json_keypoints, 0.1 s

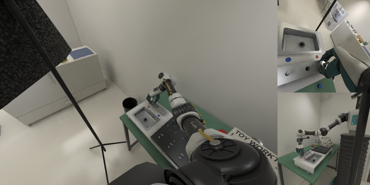R 504 -434 907, 0 0 -100, 48 88 0, 22, tips 16 29 124, 24 64 125, 6 67 125, -10 40 63, -21 39 56. Base. Head -30 44. Camera 63 -47 1568, 62 -36 -70, -50 -87 0
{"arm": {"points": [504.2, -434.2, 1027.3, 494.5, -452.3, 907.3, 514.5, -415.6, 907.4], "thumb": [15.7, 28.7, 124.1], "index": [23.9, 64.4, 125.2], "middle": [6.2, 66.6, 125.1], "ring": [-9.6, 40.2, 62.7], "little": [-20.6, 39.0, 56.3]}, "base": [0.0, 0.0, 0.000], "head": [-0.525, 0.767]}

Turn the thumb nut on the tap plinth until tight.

{"arm": {"points": [504.9, -434.1, 1027.1, 496.5, -444.1, 907.0, 513.4, -423.4, 907.1], "thumb": [17.3, 52.3, 115.6], "index": [22.2, 53.2, 121.6], "middle": [6.0, 54.1, 120.5], "ring": [-9.6, 40.3, 60.0], "little": [-20.6, 39.1, 54.3]}, "base": [0.1, -0.1, -0.001], "head": [-0.523, 0.767]}
